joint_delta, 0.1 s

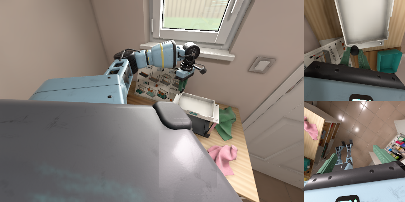R joints 150 58 -88 112 -55 113 -118, 350 -288 458, 1 1 -100, 0 -100 -1, 110. L joints 105 78 -78 95 -90 98 131, 442 513 230, 0 -1 -100, -91 -41 0, 25. Torso joints 460. Base. Head 72 42. Camera 106 80 584, 23 71 -67, 95 -31 0

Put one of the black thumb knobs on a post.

R496501498501498498499500 L523415481447495506595476 T501 B500500500
